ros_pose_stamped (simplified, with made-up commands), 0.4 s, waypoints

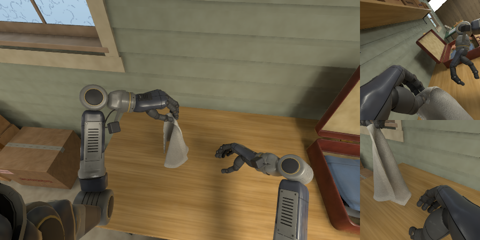R 422 -98 998, -14 56 -82, 94 33 6, 45, tips 15 17 124, 21 77 125, 4 77 125, -12 78 122, -28 79 109. L 476 96 1157, 20 -46 -86, -36 78 -51, 0, tips 18 -44 122, 20 -60 126, 4 -58 125, -13 -53 121, -27 -54 109. Base. Head 9 49. Camera 110 12 1575, 65 10 -75, 15 -99 0
right_pose: {position: {x: 0.4219, y: -0.0980, z: 0.9977}, orientation: {x: -0.545, y: -0.782, z: -0.199, w: 0.227}}
right_gripper: {position: 0.0451}
right_thumb: {thumb_x: 0.0150, thumb_y: 0.0168, thumb_z: 0.1242}
right_index: {index_x: 0.0212, index_y: 0.0770, index_z: 0.1250}
right_middle: {middle_x: 0.0040, middle_y: 0.0768, middle_z: 0.1251}
right_ring: {ring_x: -0.0125, ring_y: 0.0776, ring_z: 0.1218}
right_little: {little_x: -0.0278, little_y: 0.0794, little_z: 0.1089}
left_pose: {position: {x: 0.4759, y: 0.0962, z: 1.1566}, orientation: {x: -0.203, y: 0.943, z: -0.258, w: 0.051}}
left_gripper: {position: 0.0000}
left_thumb: {thumb_x: 0.0182, thumb_y: -0.0438, thumb_z: 0.1222}
left_index: {index_x: 0.0204, index_y: -0.0597, index_z: 0.1259}
left_middle: {middle_x: 0.0041, middle_y: -0.0577, middle_z: 0.1249}
left_ring: {ring_x: -0.0128, ring_y: -0.0528, ring_z: 0.1215}
left_little: {little_x: -0.0270, little_y: -0.0540, little_z: 0.1094}
base: {forward: 0.0000, left: 0.0000, turn_left: 0.000}
head: {pan: 0.151, tilt: 0.852}

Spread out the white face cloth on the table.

right_pose: {position: {x: 0.4399, y: -0.0831, z: 0.9977}, orientation: {x: -0.542, y: -0.747, z: -0.241, w: 0.301}}
right_gripper: {position: 0.0454}
right_thumb: {thumb_x: 0.0152, thumb_y: 0.0179, thumb_z: 0.1242}
right_index: {index_x: 0.0211, index_y: 0.0771, index_z: 0.1250}
right_middle: {middle_x: 0.0040, middle_y: 0.0770, middle_z: 0.1251}
right_ring: {ring_x: -0.0125, ring_y: 0.0770, ring_z: 0.1218}
right_little: {little_x: -0.0277, little_y: 0.0787, little_z: 0.1089}
left_pose: {position: {x: 0.4759, y: 0.0962, z: 1.1586}, orientation: {x: -0.097, y: 0.960, z: -0.262, w: 0.022}}
left_thumb: {thumb_x: 0.0183, thumb_y: -0.0654, thumb_z: 0.1112}
left_index: {index_x: 0.0199, index_y: -0.0419, index_z: 0.1187}
left_middle: {middle_x: 0.0041, middle_y: -0.0507, middle_z: 0.1218}
left_ring: {ring_x: -0.0128, ring_y: -0.0539, ring_z: 0.1220}
left_little: {little_x: -0.0271, little_y: -0.0548, little_z: 0.1094}
base: {forward: -0.0001, left: 0.0004, turn_left: 0.000}
head: {pan: 0.152, tilt: 0.855}
